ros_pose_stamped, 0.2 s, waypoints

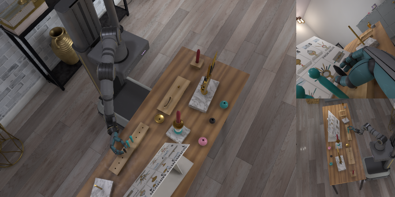R 423 -457 818, 100 -3 0, -3 -100 0, 19, tips 13 23 105, 20 55 106, 5 55 105. Base. Camera 851 -629 2103, -33 34 -88, 83 55 -10
pose: {position: {x: 0.4225, y: -0.4567, z: 0.8180}, orientation: {x: 0.708, y: -0.011, z: 0.706, w: 0.011}}
gripper: {position: 0.0194}
thumb: {thumb_x: 0.0130, thumb_y: 0.0233, thumb_z: 0.1046}
index: {index_x: 0.0196, index_y: 0.0552, index_z: 0.1056}
middle: {middle_x: 0.0051, middle_y: 0.0553, middle_z: 0.1054}
base: {forward: 0.0000, left: 0.0000, turn_left: 0.000}

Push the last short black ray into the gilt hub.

pose: {position: {x: 0.4225, y: -0.4574, z: 0.8181}, orientation: {x: 0.709, y: -0.012, z: 0.705, w: 0.012}}
gripper: {position: 0.0118}
thumb: {thumb_x: 0.0124, thumb_y: 0.0275, thumb_z: 0.1046}
index: {index_x: 0.0187, index_y: 0.0534, index_z: 0.1056}
middle: {middle_x: 0.0033, middle_y: 0.0518, middle_z: 0.1054}
base: {forward: 0.0002, left: 0.0000, turn_left: 0.001}
